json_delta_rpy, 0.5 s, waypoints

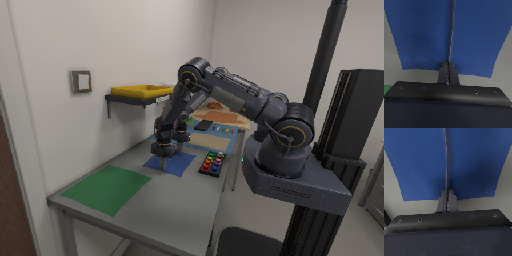R 541 -141 13, 0 0 -100, 100 -1 0, 2. L 547 69 13, 0 0 -100, -100 0 0, 2. Base. Camera 201 780 480, 27 -91 -31, -95 -31 8

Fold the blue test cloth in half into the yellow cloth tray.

{"right": {"position": {"x": -3.6, "y": 0.3, "z": 32.2}, "rotation": {"roll": 0.0, "pitch": -0.1, "yaw": 0.0}, "grip": 0.03}, "left": {"position": {"x": -4.2, "y": -0.6, "z": 32.2}, "rotation": {"roll": 0.0, "pitch": 0.1, "yaw": 0.0}, "grip": 0.01}}
